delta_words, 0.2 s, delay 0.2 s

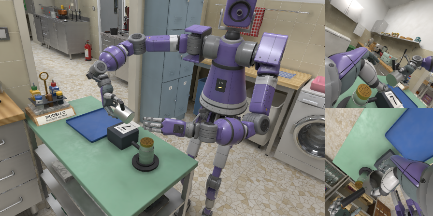R -162 470 875, 79 28 -54, -27 96 9, 58, tips 15 9 125, 24 82 125, 6 82 125, -10 43 55. L 4 444 757, -71 27 65, 71 33 63, 80, tips 15 1 124, 21 -95 126, 4 -94 125, -12 -95 122. Base. Camera 1486, 4 45 89, 100 -8 0

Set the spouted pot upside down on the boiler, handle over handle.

R right 78 up 6 near 43 tipnear 10 cw 7 tipright 24 close 15t502537492i498481497m500480495r500500501 L up 1 near 1 tipaway 0 close 1t500500500m500499500r500500500 B500500500
